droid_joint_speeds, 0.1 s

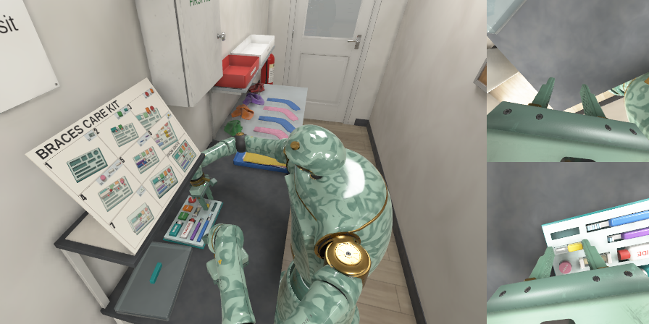R joints 85 49 -70 99 -133 127 23, 494 -249 39, -25 9 -96, 33 95 0, 54. L joints 99 47 -73 130 140 -126 66, 409 170 124, -2 -2 -100, -88 -47 2, 50. Torso joints 193. Base. Camera 400 583 887, -6 -80 -60, -100 7 0

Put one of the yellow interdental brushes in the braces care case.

[0.03, -0.03, -0.02, -0.08, 0.02, 0.03, -0.05, 0.53, 0.00, 0.00, 0.00, 0.00, 0.00, 0.00, 0.00, 0.54, 0.000, 0.000, 0.000, 0.00]
